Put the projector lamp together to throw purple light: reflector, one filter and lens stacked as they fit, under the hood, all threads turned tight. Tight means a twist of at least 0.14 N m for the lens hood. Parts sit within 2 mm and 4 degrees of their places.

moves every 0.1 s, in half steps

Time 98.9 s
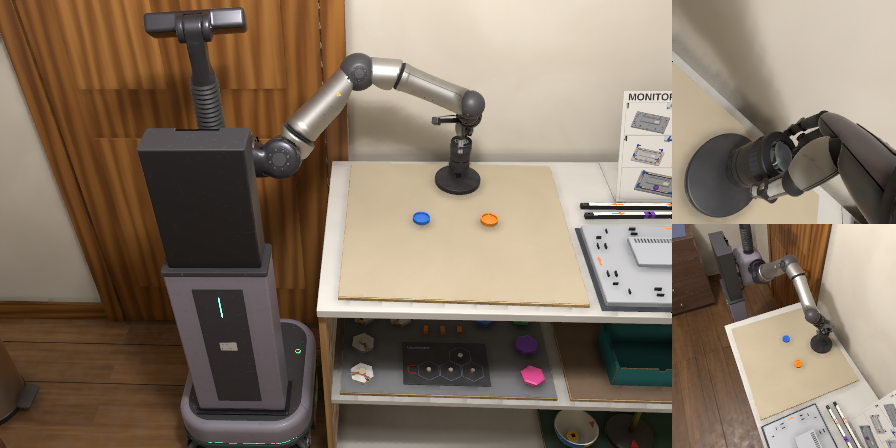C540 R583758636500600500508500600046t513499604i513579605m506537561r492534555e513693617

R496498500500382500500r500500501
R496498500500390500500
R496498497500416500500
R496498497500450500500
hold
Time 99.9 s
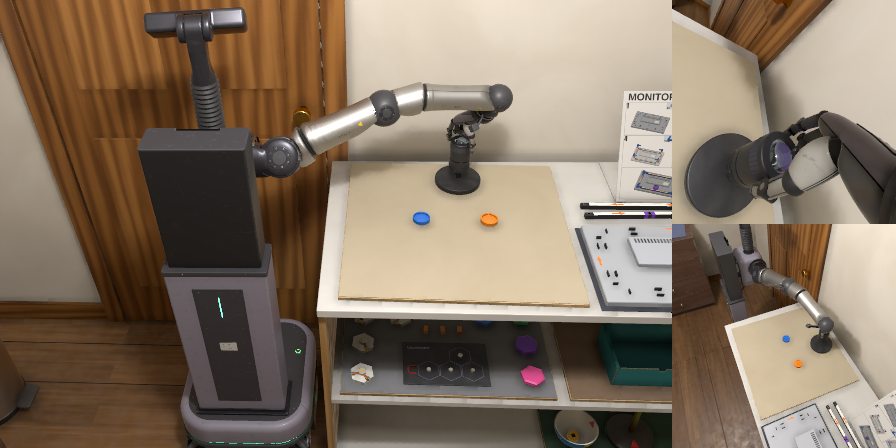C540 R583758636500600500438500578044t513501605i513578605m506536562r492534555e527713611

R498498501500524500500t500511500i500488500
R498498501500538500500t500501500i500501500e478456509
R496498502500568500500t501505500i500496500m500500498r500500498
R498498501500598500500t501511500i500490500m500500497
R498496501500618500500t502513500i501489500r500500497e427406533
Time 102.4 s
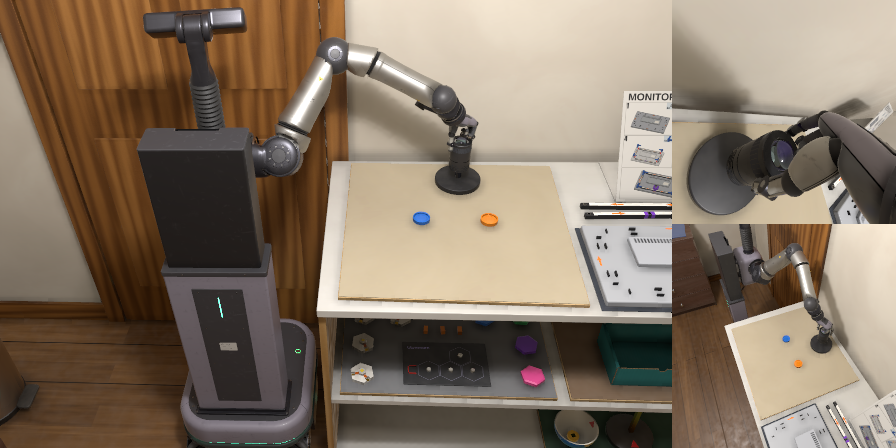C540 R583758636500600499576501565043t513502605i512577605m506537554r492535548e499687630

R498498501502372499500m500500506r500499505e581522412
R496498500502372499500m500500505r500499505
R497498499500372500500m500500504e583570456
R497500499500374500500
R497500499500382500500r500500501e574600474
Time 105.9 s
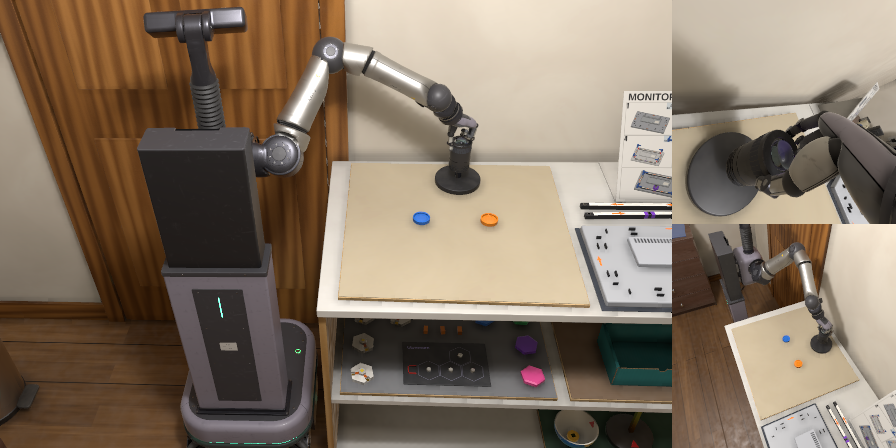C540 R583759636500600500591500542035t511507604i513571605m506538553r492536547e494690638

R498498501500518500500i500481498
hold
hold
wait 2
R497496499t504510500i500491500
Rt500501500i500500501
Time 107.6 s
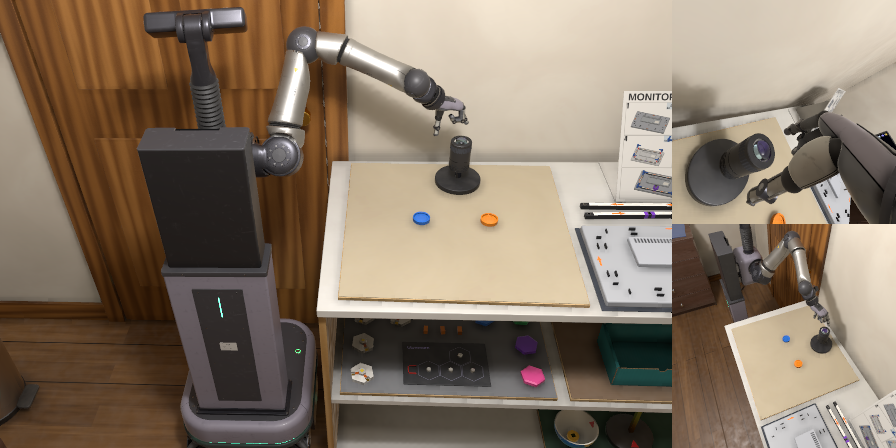C540 R575743634512599504593487534055t512494604i513585605m506537560r492534554e479683638

R411462471511500468500e393456462
R427476474508500476500
R453486483503500485500
hold
hold
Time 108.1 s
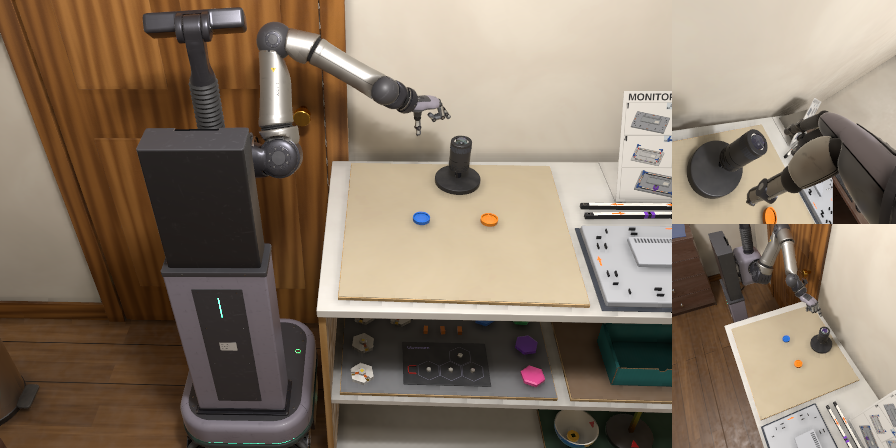C540 R562737629530595509589469532054t512494604i513585605m506537562r492534555e462677632

R498500501
hold
hold
hold
hold
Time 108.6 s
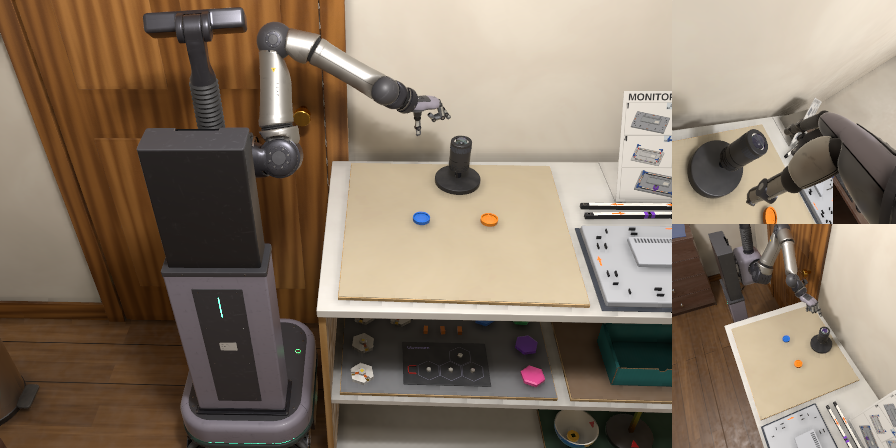C540 R562738629530595509589469533054t512494604i513585605m506537562r492534555e462677632

hold
hold
hold
hold
hold
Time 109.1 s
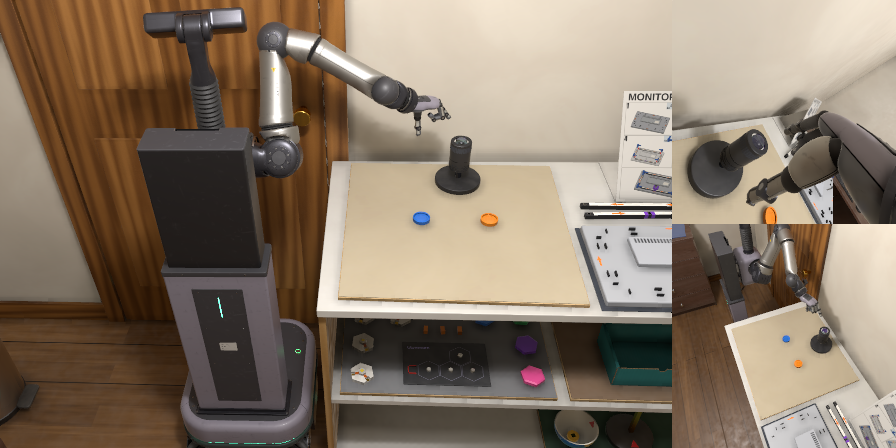C540 R562738629530595509589469533054t512494604i513585605m506537562r492534555e462677632

done
